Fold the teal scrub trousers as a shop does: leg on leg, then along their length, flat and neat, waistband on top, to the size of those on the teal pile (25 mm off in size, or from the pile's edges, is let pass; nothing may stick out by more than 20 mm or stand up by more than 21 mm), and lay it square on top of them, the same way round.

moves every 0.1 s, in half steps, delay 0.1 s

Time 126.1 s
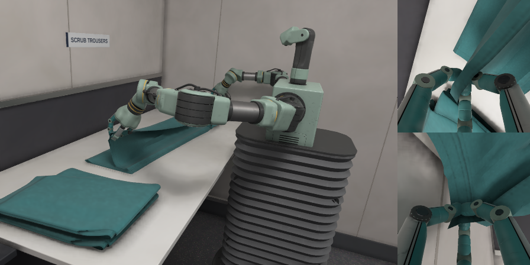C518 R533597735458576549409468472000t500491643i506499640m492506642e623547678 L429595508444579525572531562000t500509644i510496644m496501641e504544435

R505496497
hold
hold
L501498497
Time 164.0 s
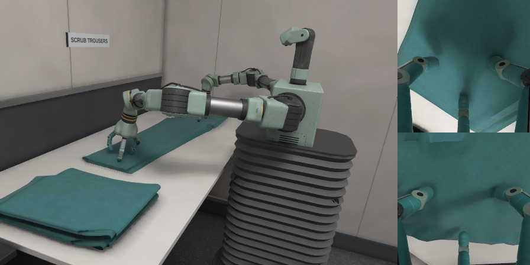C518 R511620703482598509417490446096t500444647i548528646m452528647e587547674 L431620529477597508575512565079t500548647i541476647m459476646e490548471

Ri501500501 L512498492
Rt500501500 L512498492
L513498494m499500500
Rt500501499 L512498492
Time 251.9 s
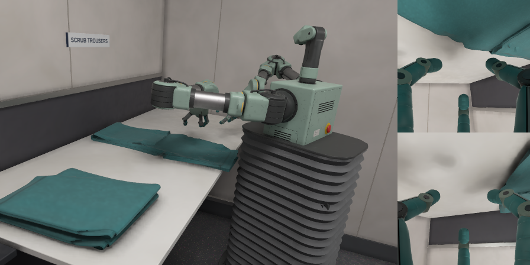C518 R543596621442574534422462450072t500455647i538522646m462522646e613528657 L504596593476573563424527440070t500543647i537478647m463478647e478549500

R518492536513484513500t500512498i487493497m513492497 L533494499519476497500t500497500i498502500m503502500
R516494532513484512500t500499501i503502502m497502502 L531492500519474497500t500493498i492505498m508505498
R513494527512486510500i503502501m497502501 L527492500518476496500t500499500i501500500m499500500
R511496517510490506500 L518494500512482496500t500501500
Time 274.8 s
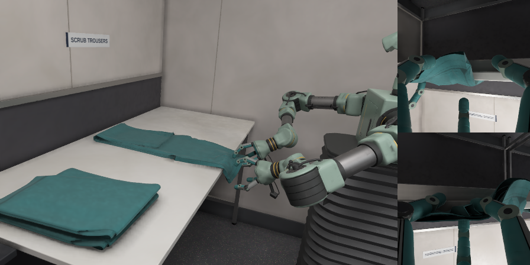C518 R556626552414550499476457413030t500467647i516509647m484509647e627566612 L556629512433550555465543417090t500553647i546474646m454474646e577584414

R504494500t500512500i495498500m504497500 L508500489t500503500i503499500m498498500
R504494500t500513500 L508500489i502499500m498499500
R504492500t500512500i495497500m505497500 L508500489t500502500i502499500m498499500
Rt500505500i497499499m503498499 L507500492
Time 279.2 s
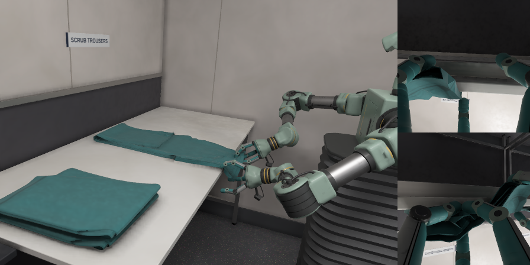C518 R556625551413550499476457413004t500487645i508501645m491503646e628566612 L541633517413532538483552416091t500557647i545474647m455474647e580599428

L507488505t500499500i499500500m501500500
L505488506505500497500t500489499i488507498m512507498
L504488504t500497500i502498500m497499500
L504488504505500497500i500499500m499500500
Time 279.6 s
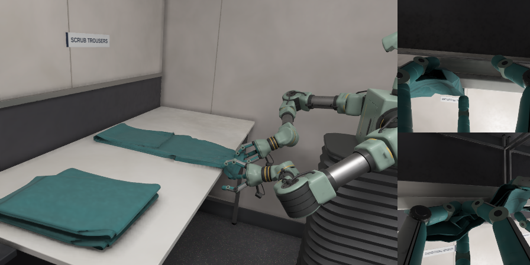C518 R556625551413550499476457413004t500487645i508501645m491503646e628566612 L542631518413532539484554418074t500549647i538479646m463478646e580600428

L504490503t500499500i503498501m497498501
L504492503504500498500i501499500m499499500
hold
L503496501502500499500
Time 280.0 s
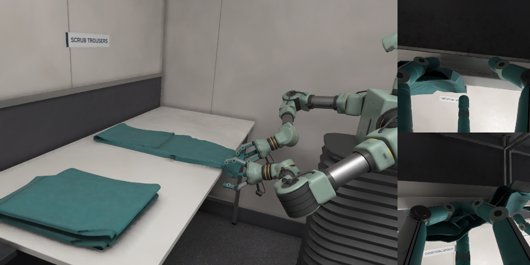C518 R556625551413550499476457413004t500487645i508501645m491503646e628566612 L542630519414532539484556419077t500547647i540477647m460477647e580599428

hold
hold
L503494501502500499500t500497500i497502500m504502500
L504494503503500496500t500489499i487508498m514508498
L504492504t500495500i496502500m504502500
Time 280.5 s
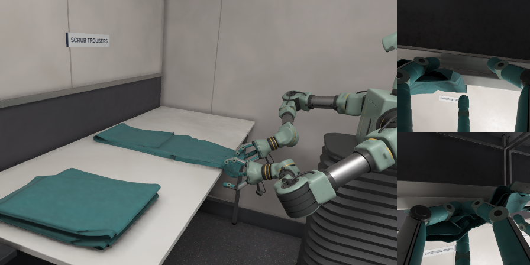C518 R556625551413550499476457413004t500487645i508501645m491503646e628566612 L542630519414533540485557420069t500543646i537479646m464479646e580599428

L505492506503500496500t500493499i492504499m507504499
L505490506503502496500t500484496i482510494m518510494
L508490507504502494500t500497500i496502500m504502500e491488504
L507488505t500489498i486508496m514508496
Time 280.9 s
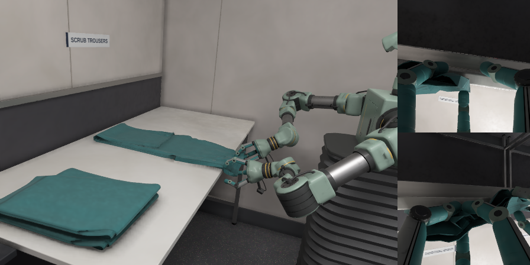C518 R556625551413550499476457413004t500487645i508501645m491503646e628566612 L543629520415534541486559421038t500529644i523487643m478487643e580599428

L508490507503500496500t500505502i506496503m495497503
L508490507503500496500t500500501i500499501m500500501
L509490509504502496500t500501502i505497503m494497503
L508490507504502494500t500497500i497502500m503502500
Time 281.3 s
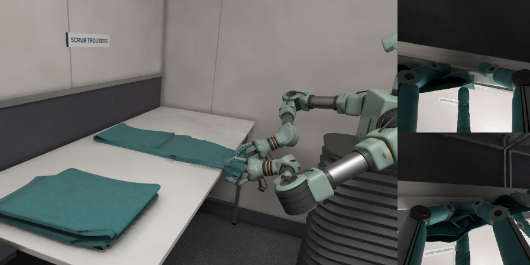C518 R556625551413550499476457413004t500487645i508501645m491503646e628566612 L544628522417536542487561422042t500531646i525486645m476486645e579598429

L506490508t500499500i500500501m500500501
L505492506498502496500t500496499i495502499m505503499
L505492506496506500500t500488496i486508494m514508494
L507490505494508501500t500497501i498501501m501500501
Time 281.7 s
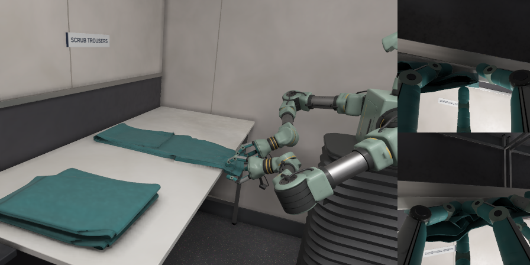C518 R556625551413550499476457413004t500487645i508501645m491503646e628566612 L545627523418538543487561422031t500525645i520489644m481489645e578597430

L507490505494508501500t500499502i500500502m499500502
L507492505493506499500t500504502i504498503m496498503
L507494505493506499500t500487495i484509492m516509492
L507492505493508499500t500474487i469517479m531518479
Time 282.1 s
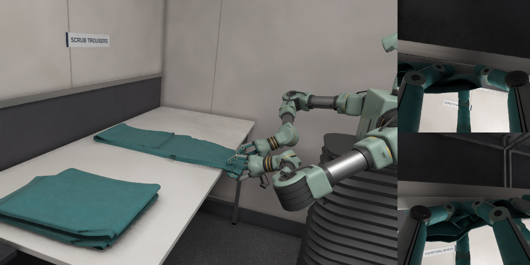C518 R556625551413550499476457413004t500487645i508501645m491503646e628566612 L546626524420540545484558420025t500523645i517491645m484491645e577595430

L507492505494508501500t500470482i465520471m535520471
Ri464482465 L506494504492508502500t500478487i473515478m528515477
L506496504491508500500
L506494504491508500500t500479487
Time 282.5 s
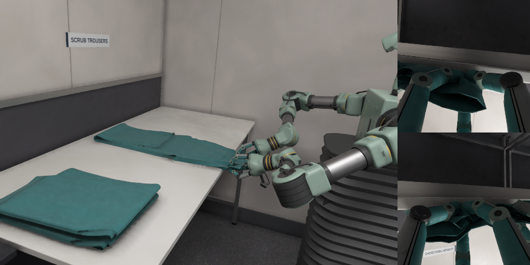C518 R556625551414550499476457413004t500487645i508501645m491503646e628566612 L547625525422541547480554418005t500512642i509497640m492496641e576593430

L506494504493508499500i473514478m528515477
L507496501491508500500t500478486i472514477m528515476
L507496501491508500500
L506496499491508500500m529516476
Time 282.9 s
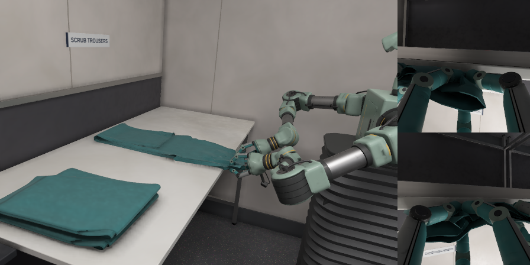C518 R556625551414550499476457413004t500487645i508501645m491503646e628566612 L547625526425544548475549416004t500512642i509498641m492496641e575591430

L505496502492508502500
L504496500492508502500m529516475e491478500
L504496500491508500500t500477485i471514476
R502498499
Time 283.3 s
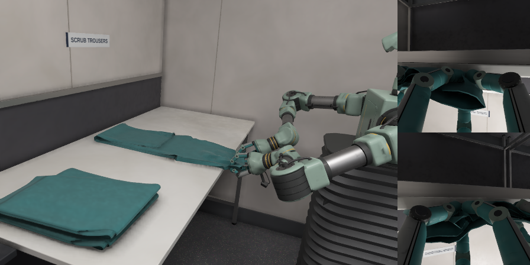C518 R556625551414550499476457413004t500487645i508501645m491503646e628566612 L548625526426546550472545416004t500512642i509498641m492496642e574587430

hold
hold
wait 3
R505492497498500496500 L506492499498502496500
R508486498498500492500 L508486498498502492500
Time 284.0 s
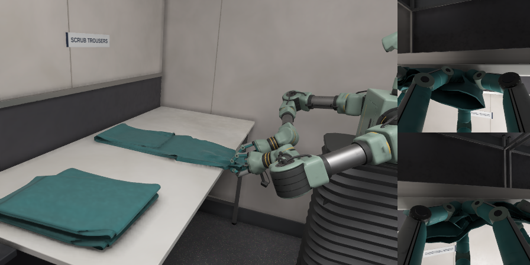C518 R556625551414550499476457413004t500487645i508501645m491503646e628566612 L548625526427547550471544415004t500512643i509498641m491496642e573586430

R512478496496500488500 L513478498496500488500
R516474496497500486500 L516476496497500486500
R520472495495500485500 L520472495496500487500
R520468495496500487500 L520470495496500487500
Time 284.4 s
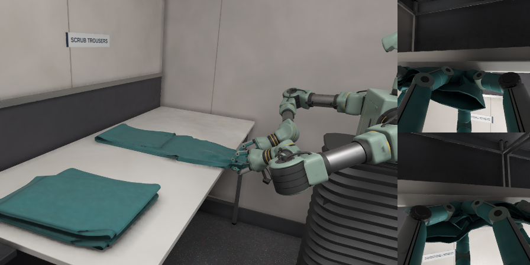C518 R558622551417556498473457414004t500487645i508501645m491503646e628560613 L550622526431553549474545415004t500512643i509498641m492496642e572583430

R521468494496500487500 L521468494496500487500
R523470493497500486500 L521470494495500485500
R525470492496500482500 L525470492496500482500
R529470490496500478500e498440496 L528470493494500479500m530516475
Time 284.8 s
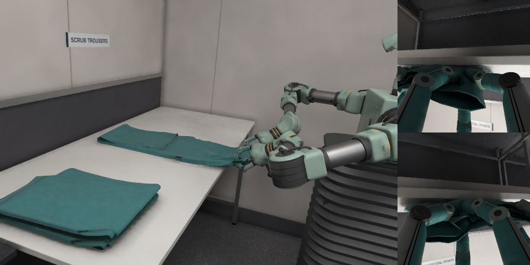C518 R562618550422563497469457415004t500487645i508501645m491503646e628553613 L553618525436560547478544413004t500512643i509498642m492496642e570578430

R533470490495500476500e501436497 L531470491493500477500
R538470490494500474500e504434498 L536470491492500475500
R541470488492500475500 L539470489494500474500i471514475m530516474
R543468487492500475500 L544468489494500474500
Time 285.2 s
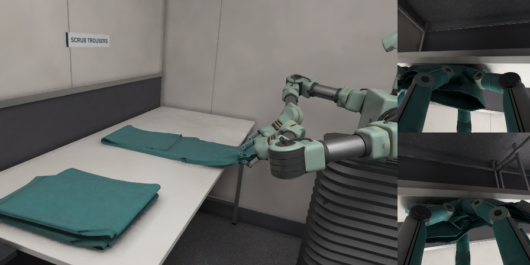C518 R568613548432573494463459417004t500487645i508500645m491503646e628541613 L559613523445570545484544411004t500512643i509498642m492496642e568570431

R543470487495500476500 L543470487493500477500
R543470487495500476500 L543470487493500477500
R543472487494500474500 L541472488492502475500
R541474488492500475500 L542472490494500474500
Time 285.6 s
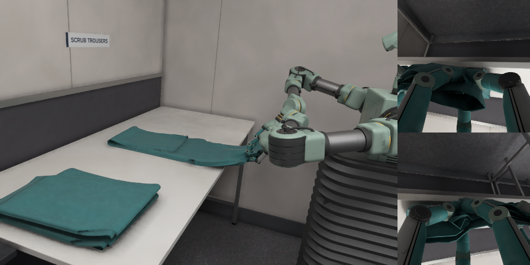C518 R575609546443582491458461418004t500487645i508500645m491503646e630532613 L566609521455579542490542410004t500512643i509499642m492496642e567562431

R539476489494500479500 L539474489493500477500
R538476490495500480500 L538476490495500480500
R538476490496500482500 L538476490496500482500
R539476489496500482500 L539476489496500484500i470513474
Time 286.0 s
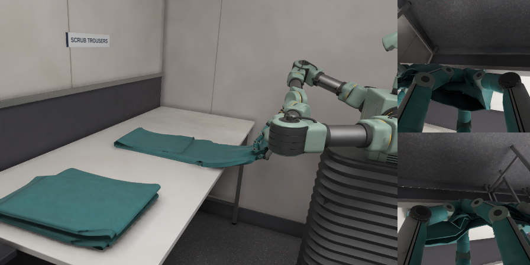C518 R582605544454588488453464420004t500487645i508500645m492503646e632526612 L573605519467586539495540408004t500512643i509499642m492496642e566555431

R539478489496500482500 L539476489496500484500
R539478489496500482500 L539478489496502482500
R537478488496500482500 L538478490496502482500
R535480489496500482500 L536480491494500483500
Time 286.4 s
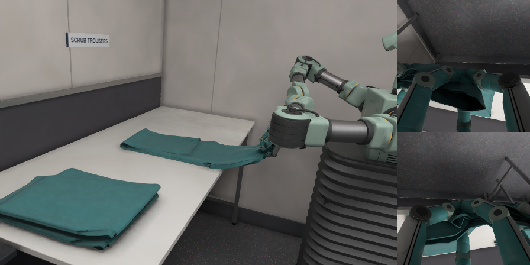C518 R588602543464592485449467421004t500487645i509499645m492503646e634521612 L579602517476590537499538407004t500512643i509499642m492496642e567550431

R533482490496500484500 L533480490494500483500t500476485
R530484492496500484500 L530482492496500482500
R526484494496498484500 L526484494496500484500
R521486494496500484500 L521488494496500484500t500476484
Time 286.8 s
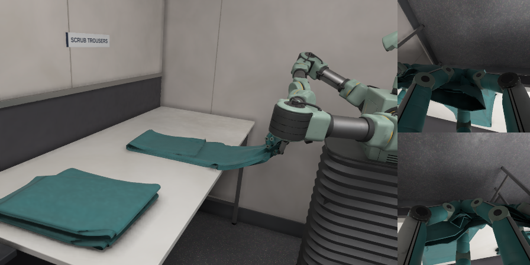C518 R594599541473595483446470422004t500487645i509499645m492503645e636517611 L585599516485593534503535406004t500512643i510499642m493496642e567546431

R515490495496500488500 Li469514473
hold
hold
R502498499m537480464
